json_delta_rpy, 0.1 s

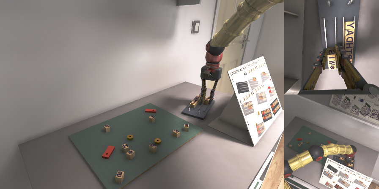R 573 -520 45, 0 0 -100, 100 9 0, 23. Base. Camera 307 345 445, 59 -70 -40, -77 -64 -1

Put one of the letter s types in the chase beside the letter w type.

{"arm": {"grip": 0.25}}
